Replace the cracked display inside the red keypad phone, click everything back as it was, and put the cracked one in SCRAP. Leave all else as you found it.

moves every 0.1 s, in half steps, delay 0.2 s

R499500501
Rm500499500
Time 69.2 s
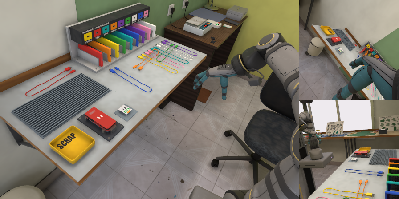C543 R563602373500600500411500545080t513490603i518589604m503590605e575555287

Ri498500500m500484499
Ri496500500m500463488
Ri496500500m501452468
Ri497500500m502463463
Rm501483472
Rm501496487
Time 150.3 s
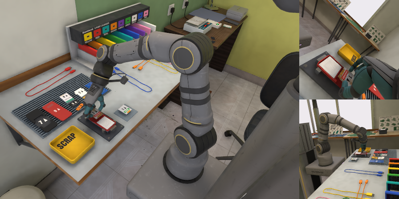C543 R467638372507600495443500418019t514517591i514560592m505537553e534560357

R480500448497542497500t499511496i502487495
R473500432496544499500t500509496i502488495
R466500411496544499500t500509497i502489496
R461500398496544499500t500508497i502490496
R464500404497546497500
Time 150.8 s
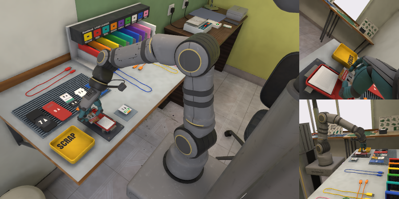C543 R463639363507599491425500433019t514517591i514560592m505538553e538557350

R472500422497546497500t500507497
R478500447499546499500
R485500464497542500500i501491496
R492500479497528500500
R497498492497514500500
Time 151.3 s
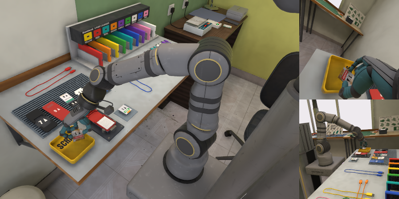C543 R456639345505599488407500463019t513517591i515560592m505538553e543556341

hold
hold
hold
R496506504500500500500
R495514506
R495526506500502500500
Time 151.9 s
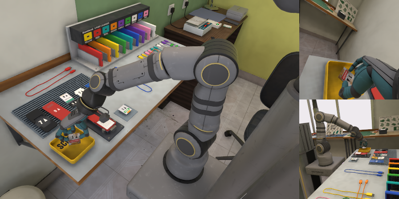C543 R456639343504599486404500471019t513517591i515560592m505538553e544556341

R497534503
R499534501500502500500
R499528501500502500500
R500520503
R500512503
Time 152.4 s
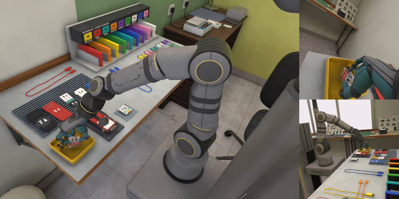C543 R455645344504599486404500473019t513517591i515560592m505538553e541556344

R501506501
hold
hold
hold
Rt500505498i500493497
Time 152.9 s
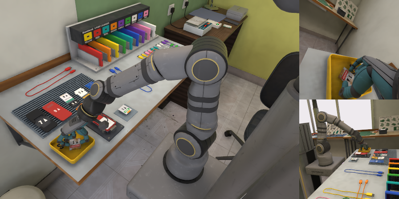C543 R455647344504599486404500473019t513517591i515560592m505538553e540556344

Rt500502499i500498499
Rt500499500i500501500
Rt500498500
Rt499497500i500502500
Rt499495500i499506500m500499503
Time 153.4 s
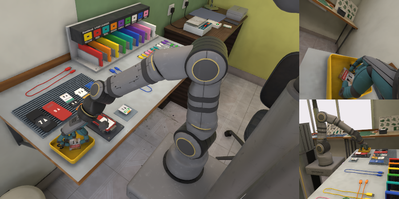C543 R455647344504599486404500473020t513516591i514561592m505538553e540556344

Rt500497500m500499506
Ri499504499m500498506
R499498501m500499506
R499488501500498500500m500500504
R500474503500494500500
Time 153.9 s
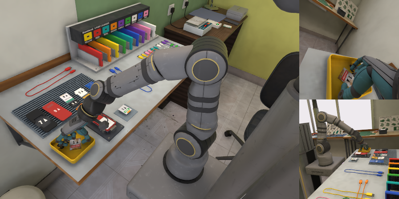C543 R455647344504599486404500473026t513512591i513566592m505536559e540556344

R505456507500486500500
R513448515501482501500m500500501
R534456540501474501500
R555472564501470501500
R572488584501466501500
